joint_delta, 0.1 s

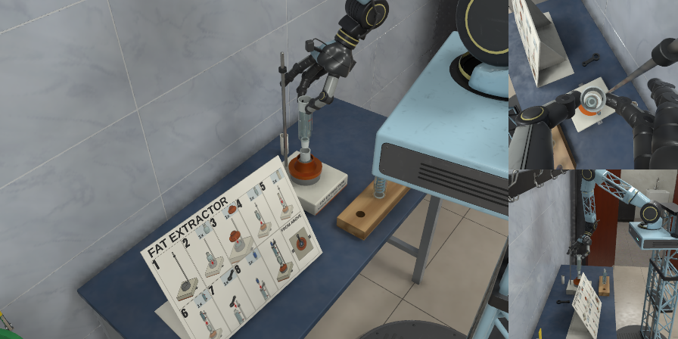R joints 23 57 -22 122 90 54 -85, 531 -223 313, 36 45 -82, 79 -62 1, 31, tips 0 -28 175, 30 94 177, 0 25 177, -30 94 176. Torso joints 835. Camera -6 755 1033, 46 -61 -65, -83 -55 -7

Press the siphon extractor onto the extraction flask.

R500500500501501500499485t500526490i500500500m500460481r500500500
